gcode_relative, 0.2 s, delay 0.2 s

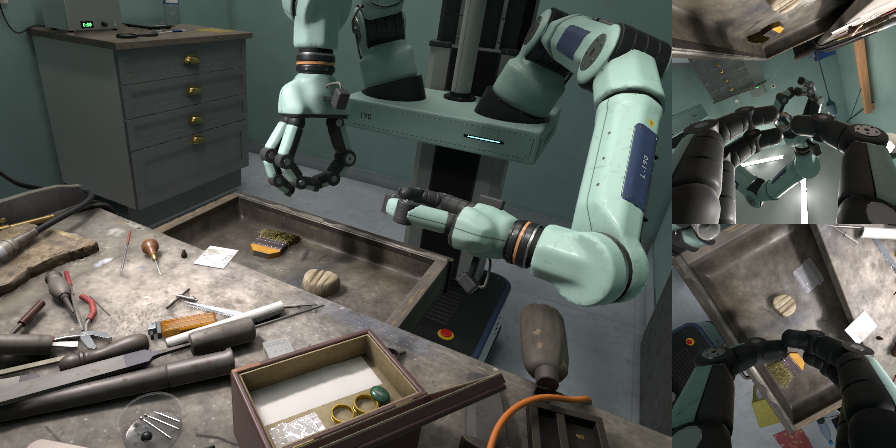R 703 -9 156, 17 13 -98, 85 -53 8, 6, tips 0 -7 158, 15 6 159, -15 36 171. L 696 132 168, -13 -99 -1, 94 -13 31, 10, tips 0 19 159, 15 -15 160, -15 -12 160. Camera 1310 371 453, -78 -43 -45, -51 86 6

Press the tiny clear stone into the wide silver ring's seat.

T1 G91 G1 X10.8 Y0.5 Z2.4 A2.1 B-2.3 C-2.7 S8.3
T1 M100 (middle) 0.0 1.1 0.1
T2 G91 G1 X0.1 Y0.5 Z0.2 A0.0 B0.0 C0.0 S0.0
